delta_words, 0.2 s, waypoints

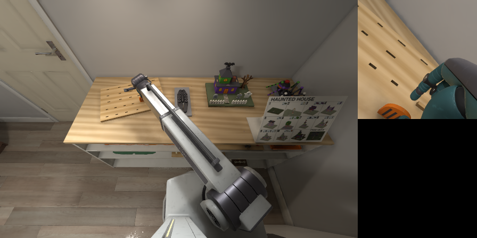R -257 701 662, -1 100 0, -30 0 95, 7, tips 21 26 122, 21 68 123, 5 29 74, -8 26 70, -18 29 63. Base. Head 0 57. Camera 799, 0 84 54, 100 0 0

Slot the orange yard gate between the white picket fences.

R down 15 near 1 open 1t501500500i500500500m500500500r500500498l501500502 B500500500
